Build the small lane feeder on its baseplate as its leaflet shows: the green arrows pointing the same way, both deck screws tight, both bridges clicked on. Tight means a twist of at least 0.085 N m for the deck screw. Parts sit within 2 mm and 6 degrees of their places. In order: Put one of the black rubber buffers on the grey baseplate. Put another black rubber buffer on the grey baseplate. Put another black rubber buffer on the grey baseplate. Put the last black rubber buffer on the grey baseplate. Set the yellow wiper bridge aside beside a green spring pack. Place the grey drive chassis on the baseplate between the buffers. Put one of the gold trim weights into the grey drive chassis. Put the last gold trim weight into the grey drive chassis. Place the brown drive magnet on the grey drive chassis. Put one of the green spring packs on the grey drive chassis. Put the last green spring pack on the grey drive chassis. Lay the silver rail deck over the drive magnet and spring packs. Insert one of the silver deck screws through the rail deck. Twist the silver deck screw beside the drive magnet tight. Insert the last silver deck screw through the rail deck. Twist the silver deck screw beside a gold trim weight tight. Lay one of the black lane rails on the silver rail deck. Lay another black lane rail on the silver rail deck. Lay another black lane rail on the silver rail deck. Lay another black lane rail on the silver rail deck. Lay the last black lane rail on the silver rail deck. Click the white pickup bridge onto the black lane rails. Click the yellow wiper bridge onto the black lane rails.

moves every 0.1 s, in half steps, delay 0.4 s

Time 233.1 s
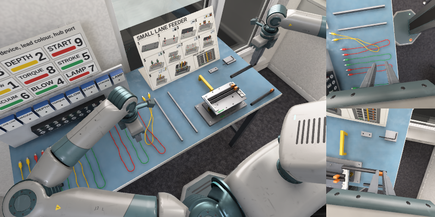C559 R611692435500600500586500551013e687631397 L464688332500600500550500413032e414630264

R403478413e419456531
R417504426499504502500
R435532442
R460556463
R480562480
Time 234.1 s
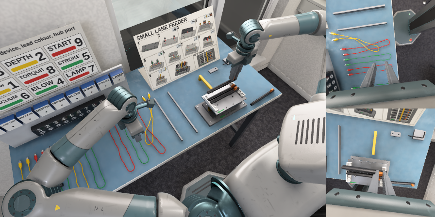C559 R579690408501600500587499548013e664620408 L464688332500600500550500413032e414630264

hold
hold
hold
hold
R503498499
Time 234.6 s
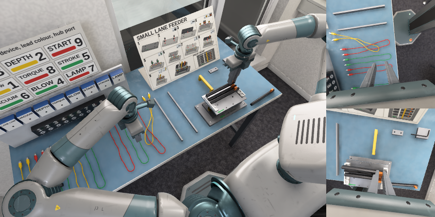C559 R578695407500600500587500548013e663622409 L464688332500600500550500413032e414630264

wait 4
R503502499502500497500
R503504502503498495500
R502508501503498495500
R500510500
R499510497
R498508496
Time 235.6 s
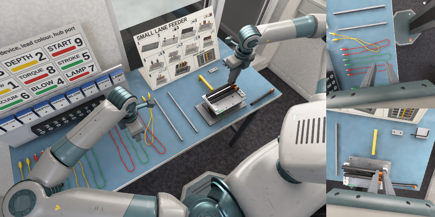C559 R579695408501600500587499548013e663622409 L464688332500600500550500413032e414630264

R498508496499500502500
R499510497498500503500
R503510499497500505500
R503510502
hold
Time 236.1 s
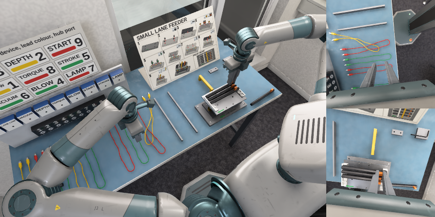C559 R579697408503600502587497549013e662622410 L464688332500600500550500413032e414630264

hold
hold
hold
R503502499500500500510
R503502499500500500509
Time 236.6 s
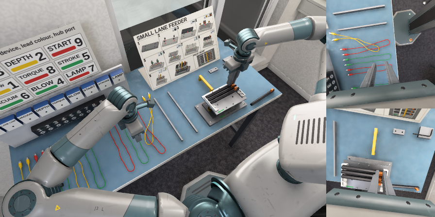C559 R579699408500600500587500549013e663624410 L464688332500600500550500413032e414630264

hold
hold
hold
hold
R501478498
R503456499
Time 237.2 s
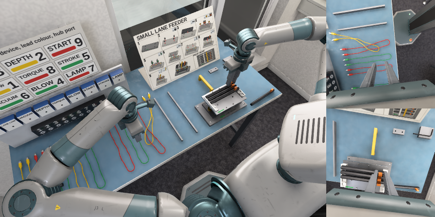C559 R579699408500600499587500549022e663625410 L464688332500600500550500413032e414630264

R513426499e511466486
R526412500502500501508
R557430503
R589462504500498500500
R618498508500496500500
R634524509
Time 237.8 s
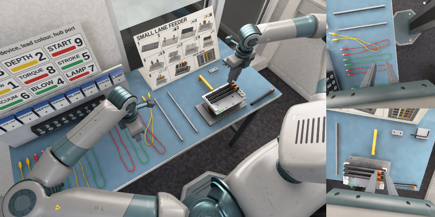C559 R580693408500600499587500549022e664622409 L464688332500600500550500413032e414630264

R643538510500496500500e623560429
R646544509e621566420
R644544508501496498500
R644546508501496498500
R644548508501496498500
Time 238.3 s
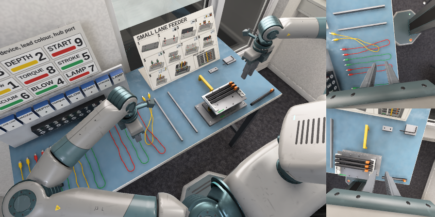C559 R598688410499600500586501551030e681625401 L464688332500600500550500413032e414630264

R641552509501496498500
R625570508
R603588506
R570594502499498497500
R539586501
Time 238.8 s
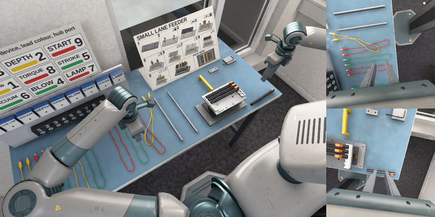C559 R626697412499600500585501553030e704639384 L464688332500600500550500413032e414630264

R517562499
R506536499
hold
hold
hold
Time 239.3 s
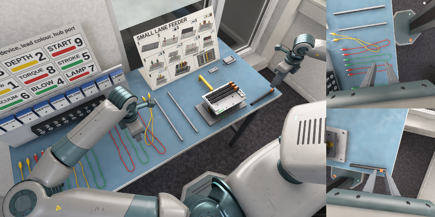C559 R643714414500600500584500554030e715649369 L464688332500600500550500413032e414630264

R501500498
hold
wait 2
R500512496
R500526496
R500536496
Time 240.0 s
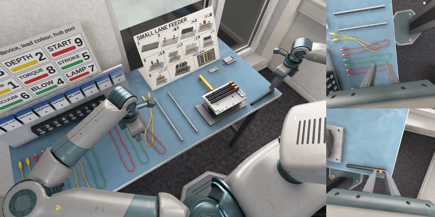C559 R643717414500600500584500554030e715650369 L464688332500600500550500413032e414630264

R500538496
R499526497
hold
R499504497
R499500497502500501470
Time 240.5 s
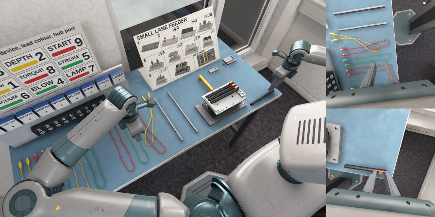C559 R643721413500600500584500554030e715650368 L464688332500600500550500413032e414630264

hold
hold
hold
hold
hold
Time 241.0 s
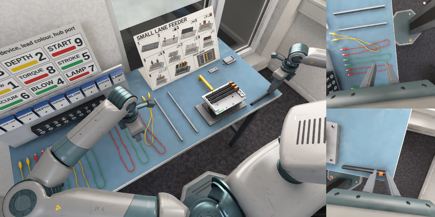C559 R643724413500600500584500554030e715650368 L464688332500600500550500413032e414630264

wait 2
R501480498
R501460498
R499424497
R495394497
R484376495
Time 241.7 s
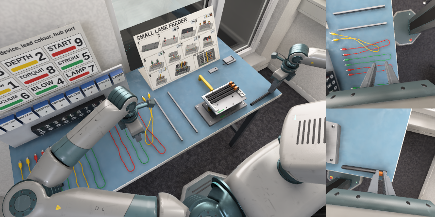C559 R643724413500600501584500554013e715650368 L464688332500600500550500413032e414630264

R468372491498502499500
R440384483
R415400477e447446573
R392424472498502499500e433432583
R378442468500504500500e424428587
